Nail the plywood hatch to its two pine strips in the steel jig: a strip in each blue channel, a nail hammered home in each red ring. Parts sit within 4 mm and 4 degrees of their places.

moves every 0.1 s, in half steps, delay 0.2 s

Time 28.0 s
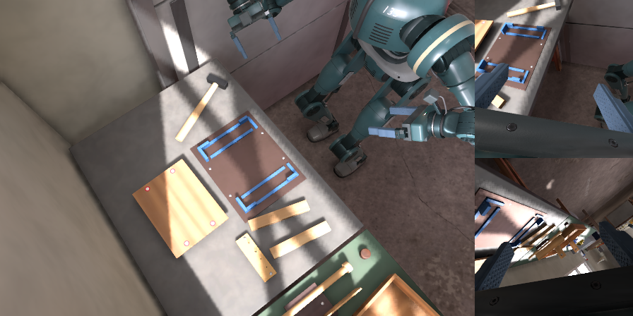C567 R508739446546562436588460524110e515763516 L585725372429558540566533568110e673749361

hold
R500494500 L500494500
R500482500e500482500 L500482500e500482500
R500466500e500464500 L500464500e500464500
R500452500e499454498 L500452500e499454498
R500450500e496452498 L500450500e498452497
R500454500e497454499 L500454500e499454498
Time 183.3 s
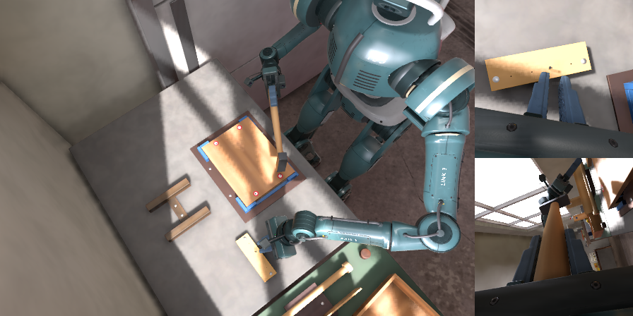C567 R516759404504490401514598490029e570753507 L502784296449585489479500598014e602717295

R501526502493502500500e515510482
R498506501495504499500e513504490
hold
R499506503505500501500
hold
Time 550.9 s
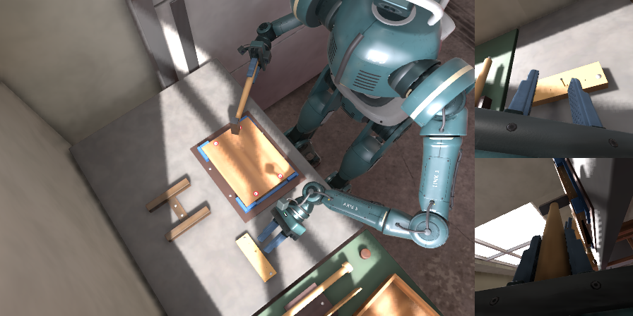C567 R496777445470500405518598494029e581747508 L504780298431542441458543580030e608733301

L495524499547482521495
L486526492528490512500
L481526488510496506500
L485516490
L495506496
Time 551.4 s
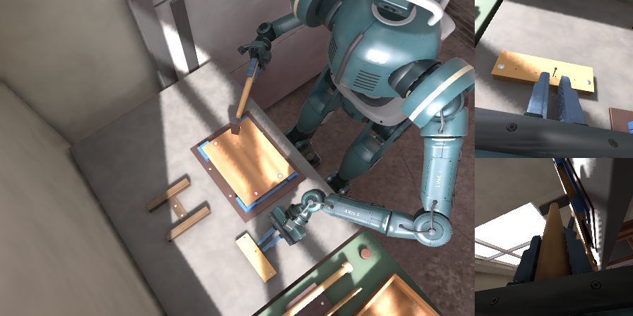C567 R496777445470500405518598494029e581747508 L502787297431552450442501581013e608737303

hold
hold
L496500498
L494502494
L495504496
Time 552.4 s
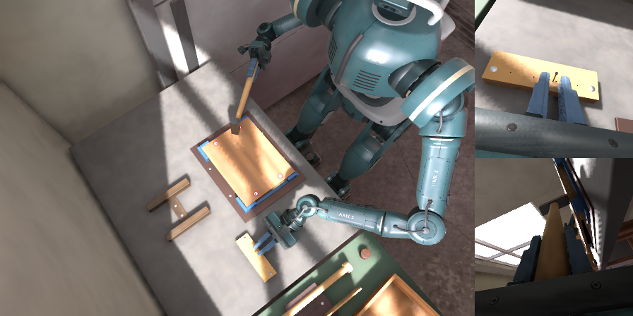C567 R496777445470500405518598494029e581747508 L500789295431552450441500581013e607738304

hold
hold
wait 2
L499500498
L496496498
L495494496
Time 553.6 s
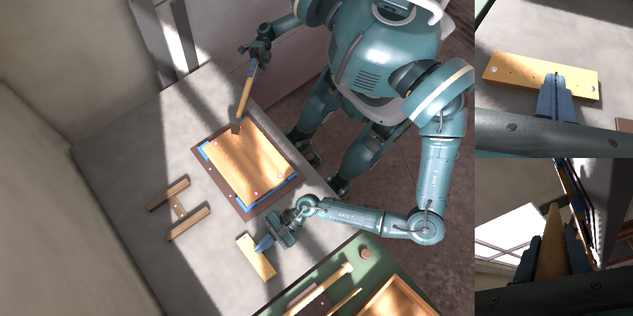C567 R496777445470500405518598494029e581747508 L500789295432553450441501581001e606737304

L496484498
L496482498
hold
hold
hold
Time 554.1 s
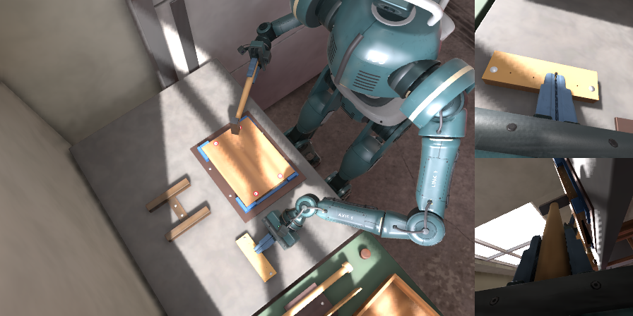C567 R496777445470500405518598494029e581747508 L500789295432554450442501581001e606737303

L497480499
L497476499
hold
hold
L496476498
L496474498
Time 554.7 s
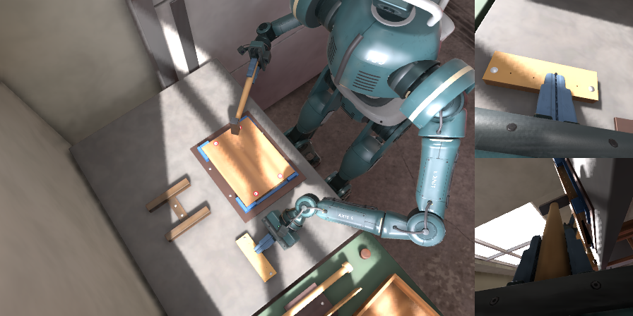C567 R496777444470500405518598494029e581747508 L500789295433555451441501581000e606736303

hold
hold
hold
hold
hold
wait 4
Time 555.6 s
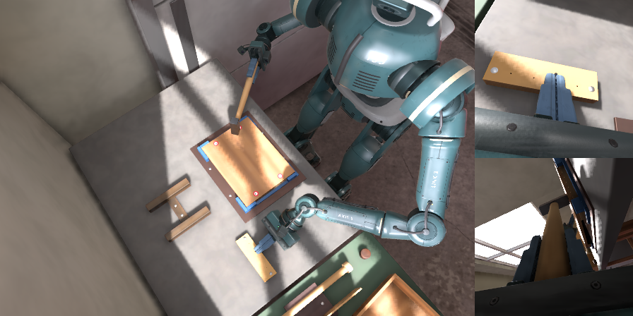C567 R496777444470500405518598494029e581747508 L500789295433556451442501581000e606736303

hold
hold
hold
hold
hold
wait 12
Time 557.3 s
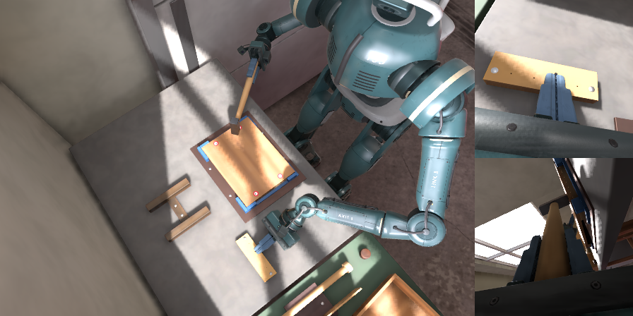C567 R496777444470500405518598494029e581747508 L500788295433555451442501581000e606736303

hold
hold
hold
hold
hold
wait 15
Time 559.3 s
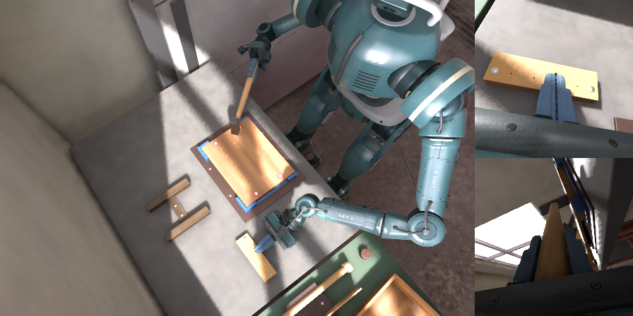C567 R496777444470500405518598494029e581747508 L500788295433555451442501581000e606736303

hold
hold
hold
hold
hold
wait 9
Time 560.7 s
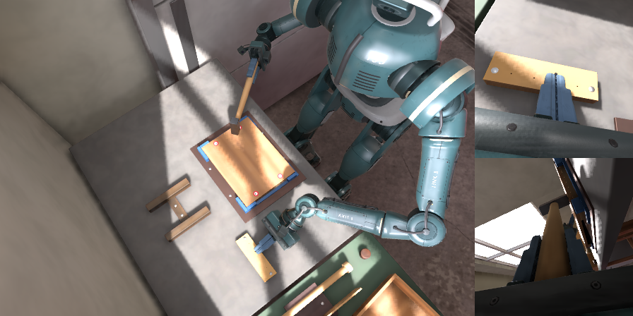C567 R496777444470500405518598494029e581747508 L499785295432553450442501581003e606736303

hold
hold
L501504502
hold
hold
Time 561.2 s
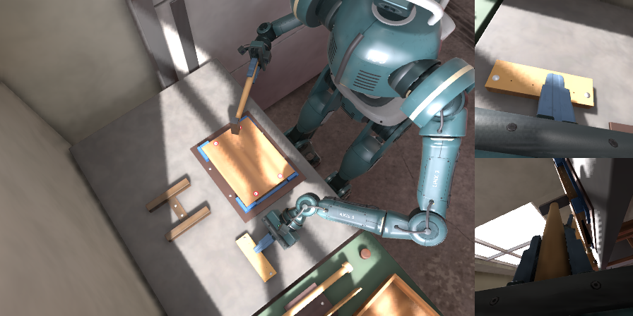C567 R496777445470500405518598494029e581747508 L499785295431552450441501581000e607736303

hold
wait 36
L505500504500500500513
L508500507
L507500505
hold
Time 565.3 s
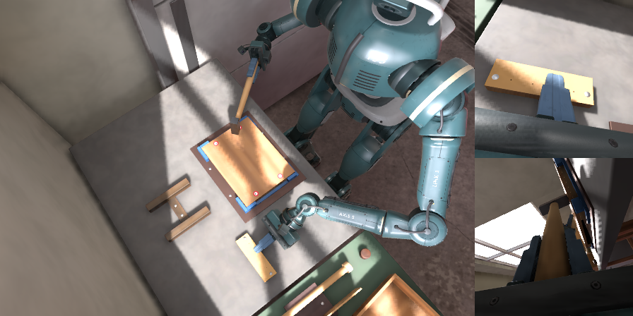C567 R496777445470500405518598494029e581747508 L500785296431552450441501581006e607736303

hold
hold
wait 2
L498506497498500504500
L497510495495500507500
L496514498495500507500
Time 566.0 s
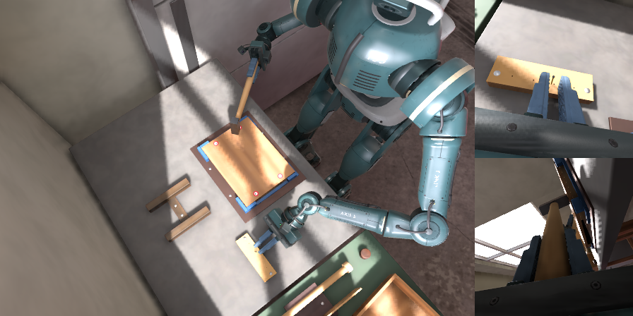C567 R496777445470500405518598494029e581747508 L500786296431551449441501581013e608736303

L496512498495500507500
L497512499497500506500
L500512500
L500506500
hold
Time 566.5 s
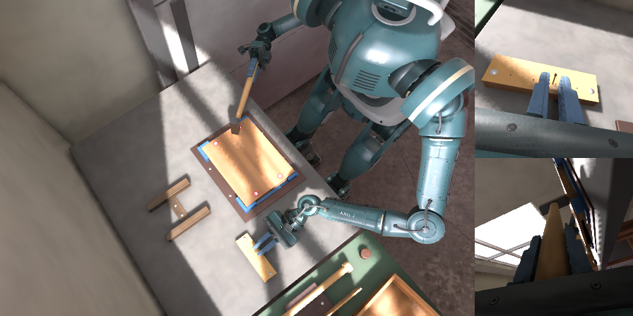C567 R496777445470500405518598494029e581747508 L500789295428546448441500581013e608740305

L500502500500500500487
hold
hold
L501502497
hold
hold
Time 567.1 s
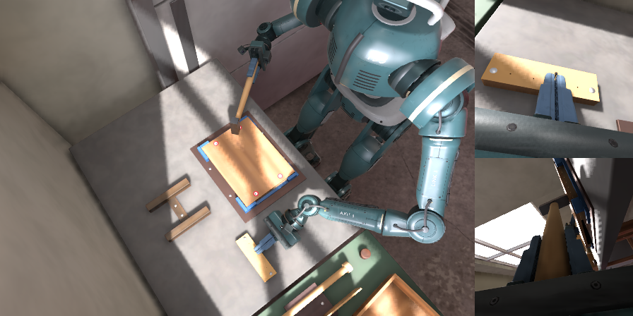C567 R496777445470500405518598494029e581747508 L500789295428545447441500581001e608740305

L499498498
L499494498
L498488497
L498484497498500501500
hold
hold
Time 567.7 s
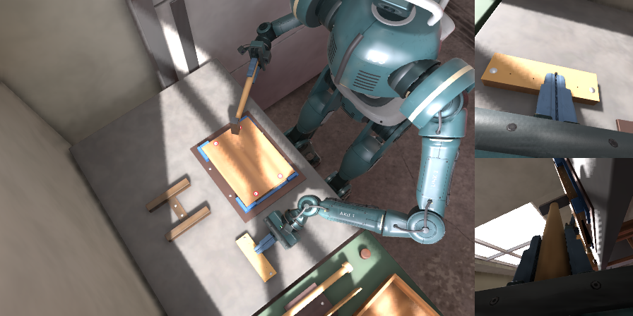C567 R496777445470500405518598494029e581747508 L500789295428547448442500581001e608739305

hold
L499482498
L499480498
hold
hold
hold
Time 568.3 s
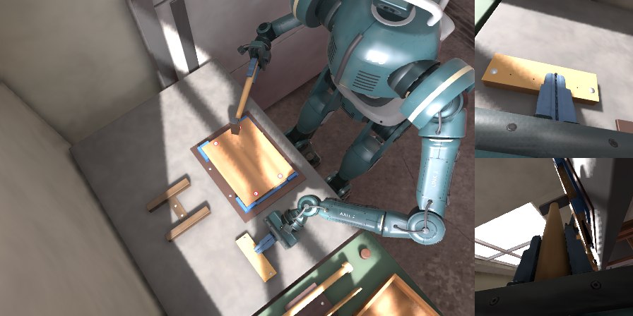C567 R496777445470500405518598494029e581747508 L500789295429547448442501581001e608739304

hold
L500486500
hold
hold
hold
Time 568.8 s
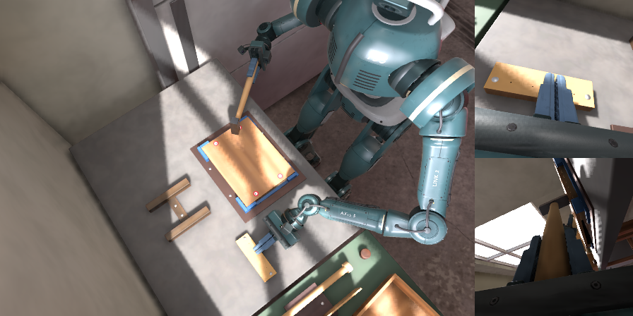C567 R496777445470500405518598494029e581747508 L499786295428545447441501581000e608738304

hold
hold
hold
hold
hold
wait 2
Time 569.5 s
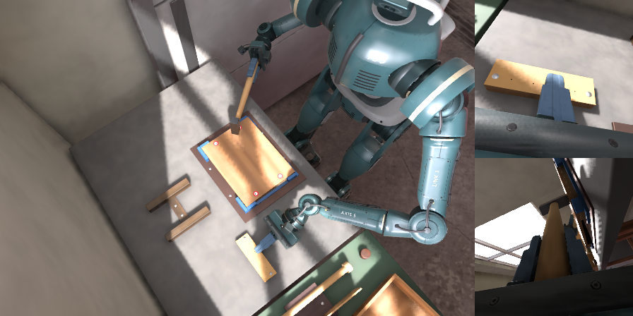C567 R496777445470500405518598494029e581747508 L500786295428545447441501581000e608739304

hold
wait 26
L505502504498500501500
L506502503
hold
L500498500
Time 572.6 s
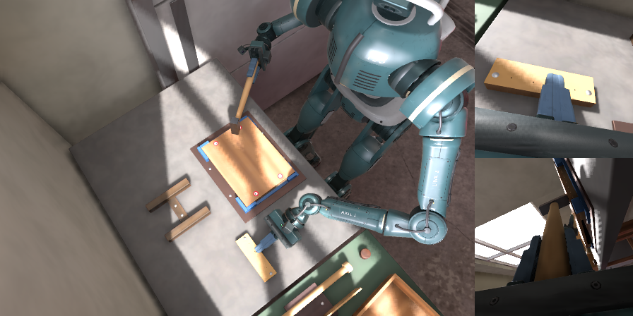C567 R496777445470500405518598494029e581747508 L500787296428544447441501581000e609739305

L500500500
L503502501498500501500
L506504503498500504500
L504506502495500507500
L500506500495500507500
L500506500495500507500
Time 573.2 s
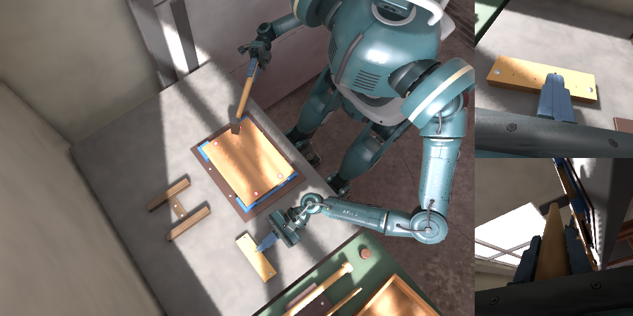C567 R496777445470500405518598494029e581747508 L501787296426541446441501581000e610740305

L500504500493500508500
L500506500493500508500
L499506498495500507500
hold
L500500500499500503500
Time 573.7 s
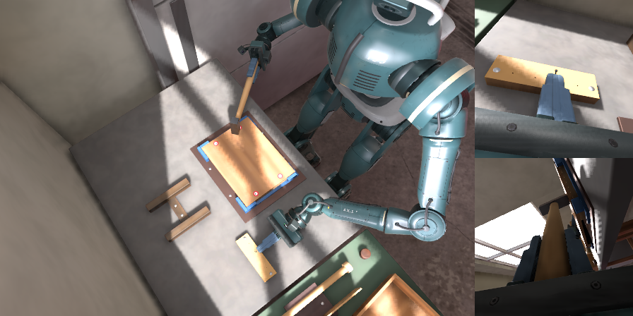C567 R496777445470500405518598494029e581747508 L501789296424533444441501581000e611743308

L500500500
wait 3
L499500498
hold
hold
L493500492
L489500488
